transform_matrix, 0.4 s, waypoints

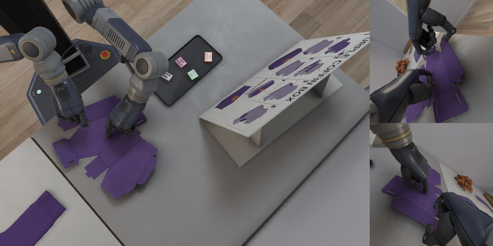R 371 19 32, 7 -1 -100, 98 -20 7, 25, tips 16 20 105, 16 77 107, 6 43 74, -10 40 66, -21 39 60. L 474 107 7, 27 -8 -96, -8 99 -11, 0, tips 33 -78 95, 28 -110 121, 5 -40 64, -10 -38 59, -22 -37 55. Base. Camera 757 126 916, -22 14 -97, 54 84 0
right matrix: 0.204 0.976 0.071 0.371 0.979 -0.204 -0.009 0.019 0.005 0.072 -0.997 0.032; gripper: 0.025; thumb: 0.016 0.020 0.105; index: 0.016 0.077 0.107; middle: 0.006 0.043 0.074; ring: -0.010 0.040 0.066; little: -0.021 0.039 0.060
left matrix: -0.958 -0.081 0.275 0.474 -0.107 0.991 -0.082 0.107 -0.266 -0.108 -0.958 0.007; gripper: 0.000; thumb: 0.033 -0.078 0.095; index: 0.028 -0.110 0.121; middle: 0.005 -0.040 0.064; ring: -0.010 -0.038 0.059; little: -0.022 -0.037 0.055
base: 0.000 0.000 0.000

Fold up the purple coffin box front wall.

right matrix: 0.276 0.958 0.070 0.364 0.961 -0.276 -0.016 0.006 0.004 0.072 -0.997 0.006; gripper: 0.028; thumb: 0.016 0.018 0.106; middle: 0.006 0.044 0.074
left matrix: -0.961 -0.078 0.266 0.472 -0.088 0.996 -0.029 0.110 -0.262 -0.051 -0.964 -0.006; index: 0.030 -0.092 0.126; middle: 0.005 -0.040 0.065; ring: -0.010 -0.038 0.058
